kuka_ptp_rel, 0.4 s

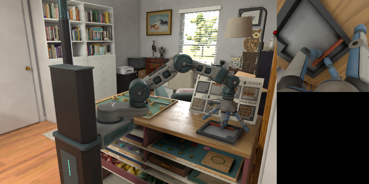R joints 55 -2 49 68 -1 64 -47, 457 -519 26, 0 2 -100, 100 -7 -1, 16, tips 0 -18 157, 119 0 143, 0 17 157, -119 0 143. Torso joints 592. Base. Camera -655 -725 500, 78 57 -26, 59 -81 -1

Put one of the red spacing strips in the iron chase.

PTP_REL {A1 -0.11, A2 0.46, A3 -3.58, A4 1.46, A5 0.98, A6 1.33, A7 1.53}
GRIP(14.8)
SET_index({index_x 2.0, index_y 0.0, index_z -1.2})
SET_ring({ring_x -2.7, ring_y 0.0, ring_z -2.4})
